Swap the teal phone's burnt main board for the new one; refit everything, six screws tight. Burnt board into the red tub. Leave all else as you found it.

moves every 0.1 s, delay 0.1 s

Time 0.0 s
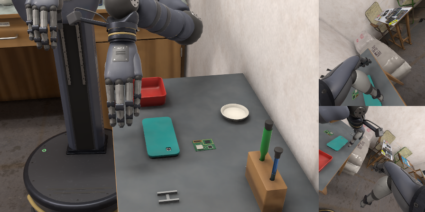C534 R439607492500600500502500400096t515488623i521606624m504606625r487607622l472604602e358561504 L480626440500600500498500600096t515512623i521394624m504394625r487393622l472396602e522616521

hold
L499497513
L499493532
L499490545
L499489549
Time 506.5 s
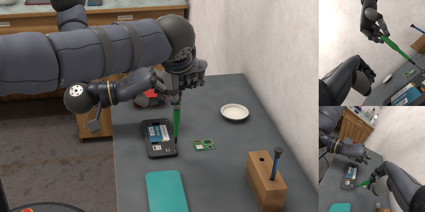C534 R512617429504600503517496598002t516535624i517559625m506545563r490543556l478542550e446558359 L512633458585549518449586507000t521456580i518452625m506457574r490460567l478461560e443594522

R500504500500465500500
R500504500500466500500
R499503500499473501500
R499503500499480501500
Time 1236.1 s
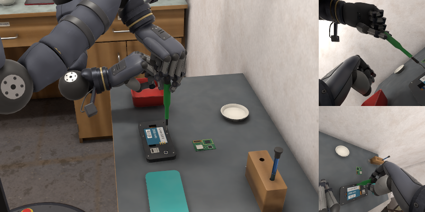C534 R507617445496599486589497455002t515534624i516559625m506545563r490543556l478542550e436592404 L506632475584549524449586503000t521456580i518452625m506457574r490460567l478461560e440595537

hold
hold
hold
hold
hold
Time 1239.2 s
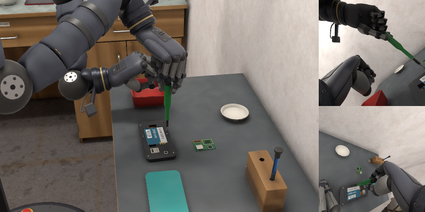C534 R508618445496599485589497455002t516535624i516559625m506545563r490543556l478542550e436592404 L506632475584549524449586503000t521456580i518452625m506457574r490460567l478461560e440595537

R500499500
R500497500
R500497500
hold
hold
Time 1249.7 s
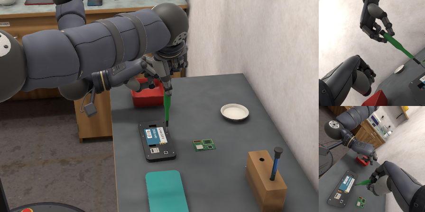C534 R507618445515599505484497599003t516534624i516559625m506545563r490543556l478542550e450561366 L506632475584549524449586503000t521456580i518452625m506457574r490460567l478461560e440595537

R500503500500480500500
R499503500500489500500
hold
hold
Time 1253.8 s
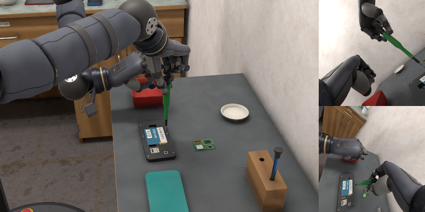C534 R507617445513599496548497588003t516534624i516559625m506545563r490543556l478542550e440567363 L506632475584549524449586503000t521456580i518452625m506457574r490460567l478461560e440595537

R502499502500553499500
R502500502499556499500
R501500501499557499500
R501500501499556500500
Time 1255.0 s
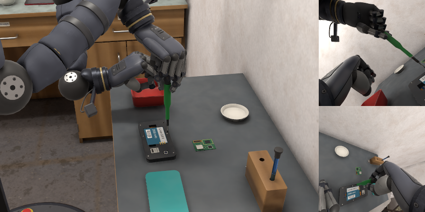C534 R507617445497599485589496455003t515534624i516559625m506545563r490543556l478542550e436592404 L506632475584549524449586503000t521456580i518452625m506457574r490460567l478461560e440595537

hold
hold
R499499500
R498499500
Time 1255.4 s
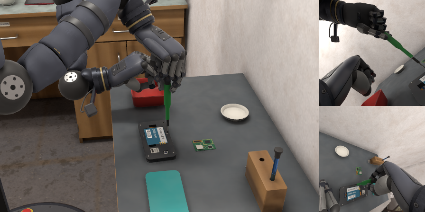C534 R507617445497599485589496455003t515534624i516559625m506545563r490543556l478542550e436592404 L506632475584549524449586503000t521456580i518452625m506457574r490460567l478461560e440595537

hold
R500501501
R500502501
R500503500
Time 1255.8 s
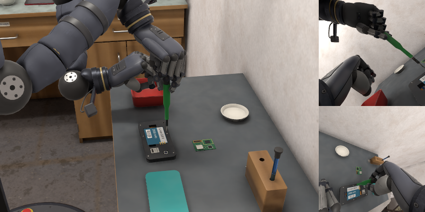C534 R507617445497599485589496455003t515534624i516559625m506545563r490543556l478542550e436593404 L506632475584549524449586503000t521456580i518452625m506457574r490460567l478461560e440595537

hold
hold
hold
R500499500
R500497500e503499497
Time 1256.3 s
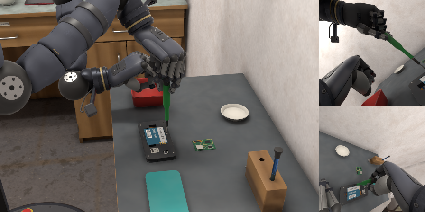C534 R507618445497599485589496455003t515534624i516559625m506545563r490543556l478542550e436593404 L506632475584549524449586503000t521456580i518452625m506457574r490460567l478461560e440595537

hold
R500500500
R500502500
R500502500
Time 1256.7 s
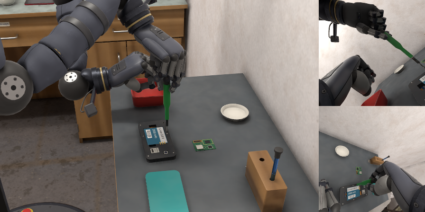C534 R507617445497599485589496455003t515534624i516559625m506545563r490543556l478542550e436592403 L506632475584549524449586503000t521456580i518452625m506457574r490460567l478461560e440596537

R500502500
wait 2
R500502500
hold
R499503500
R499503500500499500500
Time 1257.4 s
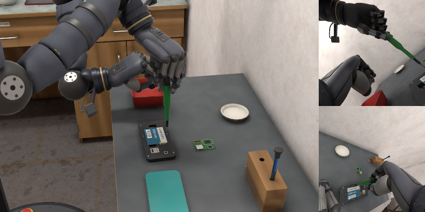C534 R507618445497599485589496455003t515534624i516559625m506545563r490543556l478542550e436592403 L506632476584549524449586503000t521456580i518452625m506457574r490460567l478461560e440596537

R499503499500493500500
R499503499500485500500
R499503499500477500500
R499503498500470501500
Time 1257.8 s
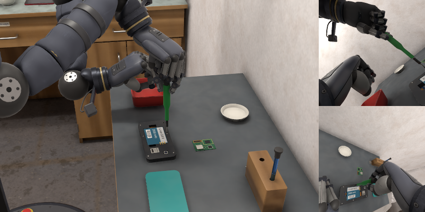C534 R507618445499599485594495465002t515534624i516559625m506545563r490543556l478542550e435592400 L506632476584549524449586502000t521456580i518452625m506457574r490460567l478461560e440596537

R499503498500467501500e497486459
R500503499500466500500
R500503499500465500500
R499503499501465501500
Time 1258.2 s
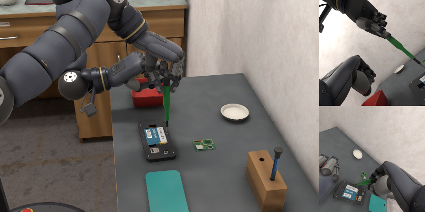C534 R507618445507599486599495517002t515534624i516559625m506545563r490543556l478542550e434585381 L506632475584549524449586503000t521456580i518452625m506457574r490460567l478461560e440596537

R499503498501466501500
R500503498501467500500t503518494
R500503498500473500500
R500503499500481501500
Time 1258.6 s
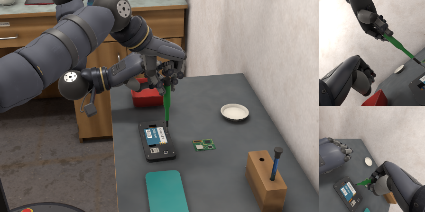C534 R507618445512599490582496557002t515534624i516559625m506545563r490543556l478542550e435577371 L506632475584549524449586503000t521456580i518452625m506457574r490460567l478461560e440596537

R500503500500489501500
hold
hold
hold
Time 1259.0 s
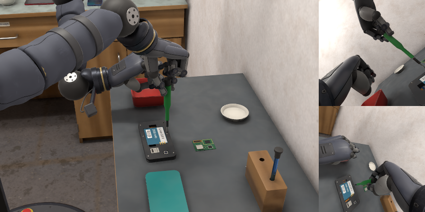C534 R507618445513599492571496571002t515534624i516559625m506545563r490543556l478542550e437573367 L506632476584549524449586503000t521456580i518452625m506457574r490460567l478461560e440596537

R500503499500493500500
R500503499500485500500
R500503499500476501500
R500503499500470501500
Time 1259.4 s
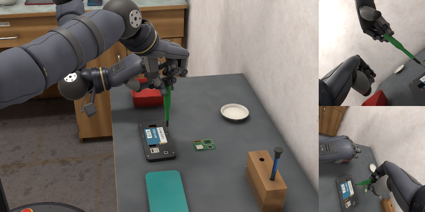C534 R507618445514599494563496578002t515534624i516559625m506545563r490543556l478542550e438571365 L506632476584549524449586503000t521456580i518452625m506457574r490460567l478461560e440596537

R501503498500467500500
R501503498500466500500
R501503498500466501500
R501503499500466501500
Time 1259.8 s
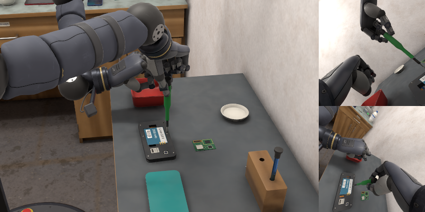C534 R507618445516599501515496599002t515534624i516559625m506545563r490543556l478542550e447561363 L506632475584549524449586503000t521456580i518452625m506457574r490460567l478461560e440596537

R500503500500465501500
R500503500500466501500
R500503500500473500500
R501503500500480500500
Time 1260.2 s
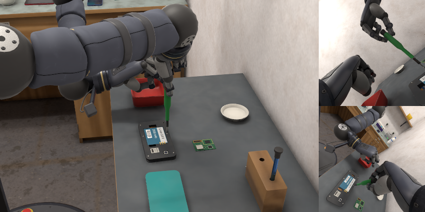C534 R508618445513599508472496596002t515534624i516559625m506545563r490543556l478542550e453561368 L506632475584549524449586503000t521456580i518452625m506457574r490460567l478461560e440596537

R500502500500489501500
hold
R499503499500499500500
hold
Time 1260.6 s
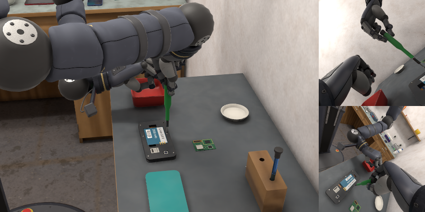C534 R508618445511599511455496589002t515534624i516559625m506545563r490543556l478542550e456561371 L506632475584549524449586503000t521456580i518452625m506457574r490460567l478461560e440596537

hold
R500503500499493500500
R501503501499485500500
R501503501500476501500
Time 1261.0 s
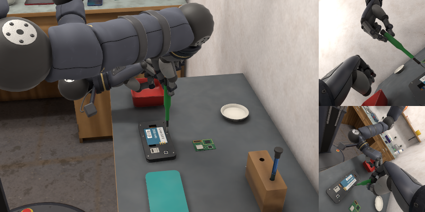C534 R507618445511599511452496588002t515534624i516559625m506545563r490543556l478542550e457560372 L506632475584549524449586503000t521456580i518452625m506457574r490460567l478461560e440596537

R501503500500470501500t504518493
R501503500499467500500
R501503500499466500500
R500503500499465500500e522490530
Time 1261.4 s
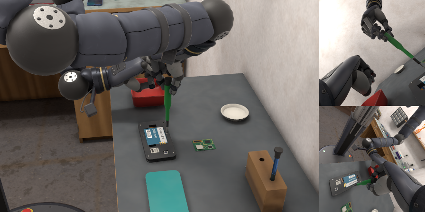C534 R508618445505599515418496557002t516535624i516559625m506545563r490543556l478542550e467558384 L506632476584549524449586503000t521456580i518452625m506457574r490460567l478461560e440596537

R500503500500465500500
R500503501500466500500
R500503501499467500500
R501502500499472500500
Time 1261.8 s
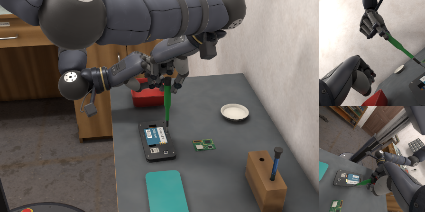C534 R508618445499599516401496516002t516535624i516559625m506545563r490543556l478542550e473555392 L506632476584549524449586503000t521456580i518452625m506457574r490460567l478461560e440595537

R501503500499480500500
R500503499499489500500t501518494
hold
hold
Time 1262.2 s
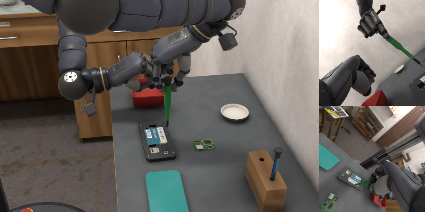C534 R508618445494599514401496486002t516535624i516559625m506545563r490543556l478542550e476553399 L506632476584549524449586502000t521456580i518452625m506457574r490460567l478461560e440595537

hold
R500501500
R500500501
R500498500e502495498
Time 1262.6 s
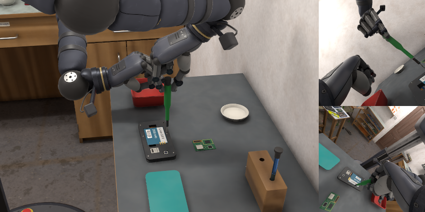C534 R508618445494599514401496486003t516534624i516559625m506545563r490543556l478542550e476553399 L506632476584549524449586503000t521456580i518452625m506457574r490460567l478461560e440595537

R500496500500502500500e503492496
R500496499500512500500e500493488
R499498499500524500500e494499480
R498500499500538499500
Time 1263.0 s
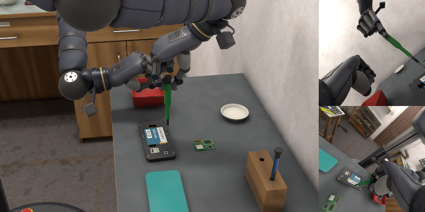C534 R508617445496599514400496498003t516534624i516559625m506545563r490543556l478542550e477551397 L506632476584549524449586503000t521456580i518452625m506457574r490460567l478461560e440596537

R498500499501550499500
R498500499501555500500
R498499499501556500500
R499499500500557500500
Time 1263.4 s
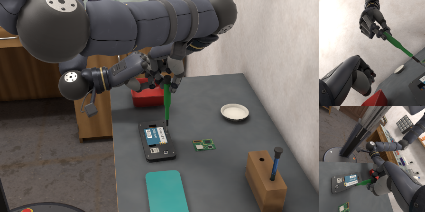C534 R507617445507599513424497564003t516534624i516559625m506545563r490543556l478542550e468555381 L506632475584549524449586503000t521456580i518452625m506457574r490460567l478461560e440596537

R499499501500556500500
R499500502501553499500
R499500502501549499500e470505477
R499500502501546499500e469518489
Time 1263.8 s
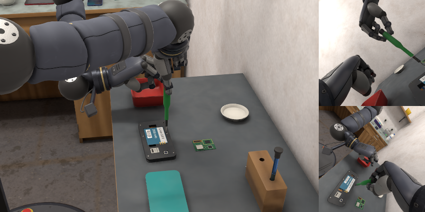C534 R507617445514599503493497600003t516534624i516559625m506545563r490543556l478542550e452558365 L506632475584549524449586503000t521456580i518452625m506457574r490460567l478461560e440596537

R500500502500544499500e470526498
R500500501500544500500
R500499502500547499500
R501499502500550499500
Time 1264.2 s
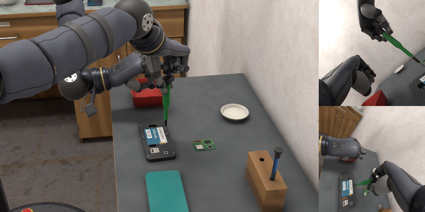C534 R507617445512599494563497578003t516534624i516559625m506545563r490543556l478542550e439570365 L506632475584549524449586503000t521456580i518452625m506457574r490460567l478461560e440595537

R502499502499553499500
R502500501499556499500
R501500501499557499500
R501500501499557500500
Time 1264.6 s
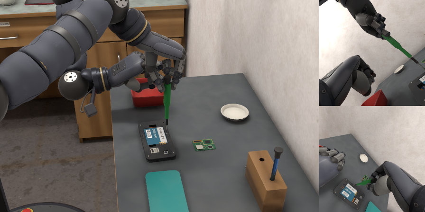C534 R507617445506599488598496519003t516534624i516559625m506545563r490543556l478542550e435582378 L506632475584549524449586503000t521456580i518452625m506457574r490460567l478461560e440595537

R500499501499548500500
R500499501498536500500
R500500500498521501500
R500501500499508501500
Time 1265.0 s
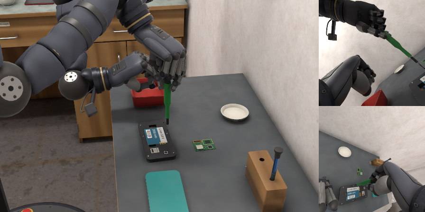C534 R507617445497599486590497456003t516534624i516559625m506545563r490543556l478542550e437592402 L506632476584549524449586502000t521456580i518452625m506457574r490460567l478461560e440595537

hold
R499501500
hold
hold
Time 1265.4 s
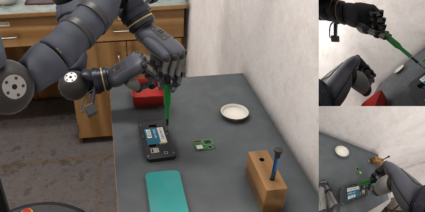C534 R507617445496599486589497455003t516534624i516559625m506545563r490543556l478542550e437592403 L506632475584549524449586503000t521456580i518452625m506457574r490460567l478461560e440595537

hold
hold
R500501499
Re502499496
R500502499
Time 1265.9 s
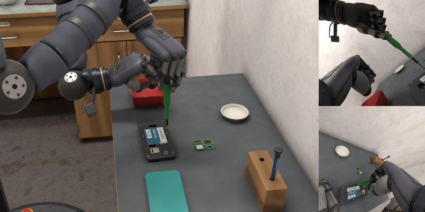C534 R507617445496599485589497455003t516534624i516559625m506545563r490543556l478542550e437592403 L506632475584549524449586503000t521456580i518452625m506457574r490460567l478461560e440596537

R500502500
hold
R500501500
hold
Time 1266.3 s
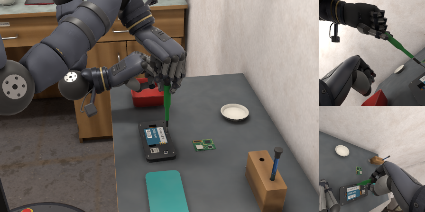C534 R507618445496599485589497455003t516534624i516559625m506545563r490543556l478542550e437592402 L506632476584549524449586503000t521456580i518452625m506457574r490460567l478461560e440596537

hold
R500499500
R500497500
hold
R500500500
hold
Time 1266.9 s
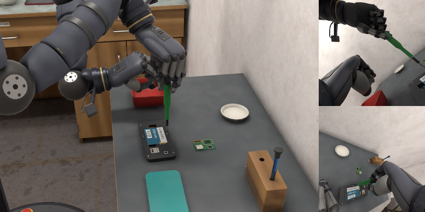C534 R507617445496599485589497455003t516534624i516559625m506545563r490543556l478542550e438592402 L506632475584549524449586503000t521456580i518452625m506457574r490460567l478461560e440596537

R500502500
R500502500
hold
hold
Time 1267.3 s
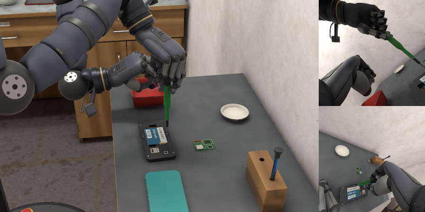C534 R507618445496599485589497455002t516534624i516559625m506545563r490543556l478542550e437592402 L506632475584549524449586503000t521456580i518452625m506457574r490460567l478461560e440596537

R500502500
R500503500
hold
R499503500500499500500
R499503500500493500500
R499503499500486500500
R499503498500477501500
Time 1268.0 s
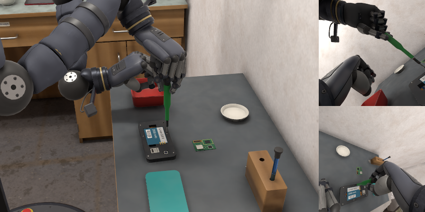C534 R507618445498599485591496459002t516534624i516559625m506545563r490543556l478542550e437592401 L506632476584549524449586503000t521456580i518452625m506457574r490460567l478461560e440596537

R499503499500469501500
R499503499500466500500e496486460
R499503499500466500500
R499503498500466500500
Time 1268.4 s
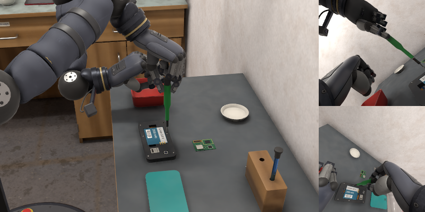C534 R507618445503599485600496498002t516534624i516559625m506545563r490543556l478542550e435588388 L506632475584549524449586503000t521456580i518452625m506457574r490460567l478461560e440596537

R499503499500466501500
R499503499500466501500
R500503499501467500500
R500503498501473500500
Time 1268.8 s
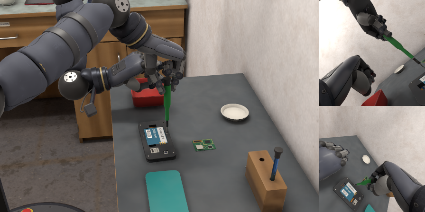C534 R507618445511599489586497551002t515534624i516559625m506545563r490543556l478542550e436577371 L506632476584549524449586503000t521456580i518452625m506457574r490460567l478461560e440596537

R500503498500480501500
R500503499500489501500
hold
hold
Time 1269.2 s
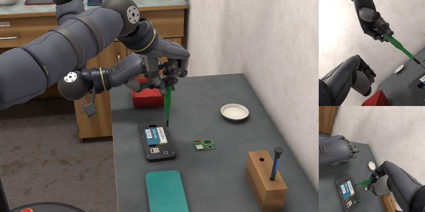C534 R508618445513599492571496570002t515534624i516559625m506545563r490543556l478542550e437573367 L506632475584549524449586503000t521456580i518452625m506457574r490460567l478461560e440596537

hold
R500503498500493500500
R499503498500484500500
R500503498499476501500
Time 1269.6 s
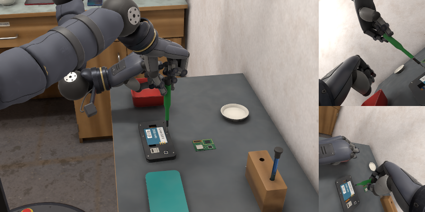C534 R507618445514599493566496575002t515534624i516559625m506545563r490543556l478542550e438570365 L506632476584549524449586503000t521456580i518452625m506457574r490460567l478461560e440596537

R500503499499470501500
R501503498500467500500
R501503498501466500500
R501503498500465501500
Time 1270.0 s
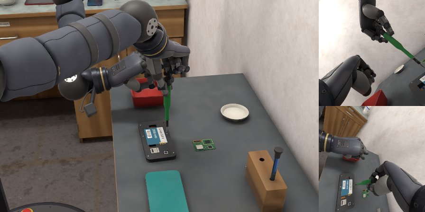C534 R507618445515599499528497596002t515534624i516559625m506545563r490543556l478542550e445562362 L506632475584549524449586503000t521456580i518452625m506457574r490460567l478461560e440596537

R500503499500465501500
R500503500500466500500
R501503500500467500500
R500503499500472501500
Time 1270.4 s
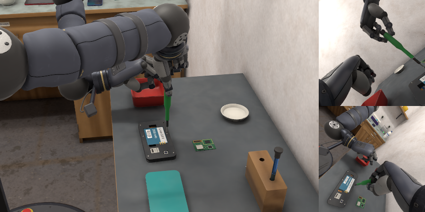C534 R508618445514599506485497599002t515534624i516559625m506545563r490543556l478542550e451560366 L506632475584549524449586503000t521456580i518452625m506457574r490460567l478461560e440596537

R500503499500480501500
R500503499500489500500
hold
hold
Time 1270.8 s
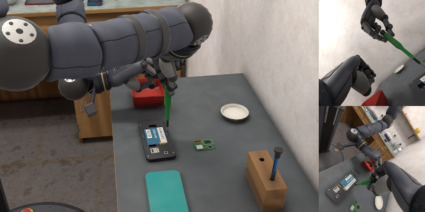C534 R508618445512599510456496590002t515534624i516559625m506545563r490543556l478542550e456560371 L506632476584549524449586503000t521456580i518452625m506457574r490460567l478461560e440596537

R500503500499493501500
R500503500499485501500
R500503500499476500500
R501503500500469500500
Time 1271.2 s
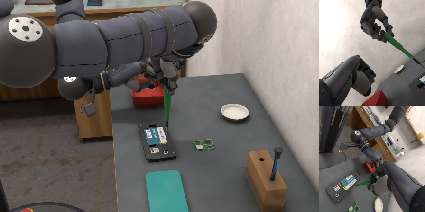C534 R508618445510599511443496582002t515534624i516559625m506545563r490543556l478542550e460560375 L506632475584549524449586503000t521456580i518452625m506457574r490460567l478461560e440596537

R501503500500466500500e523492526
R501503499499466500500
R501503499499466500500
R500503500499466500500
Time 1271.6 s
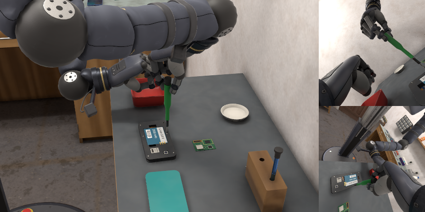C534 R508618445505599515414497551002t515534624i516559625m506545563r490543556l478542550e468557383 L506632476584549524449586503000t521456580i518452625m506457574r490460567l478461560e440596537

R500503500499466500500
R501503500499467500500
R501503500500472500500
R500503500500480501500
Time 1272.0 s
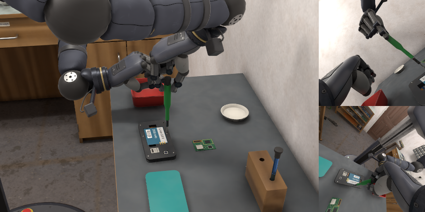C534 R508618445498599515400497505002t515534624i516559625m506545563r490543556l478542550e475554394 L506632476584549524449586503000t521456580i518452625m506457574r490460567l478461560e440596537

R500503499499489500500
hold
hold
R500501499
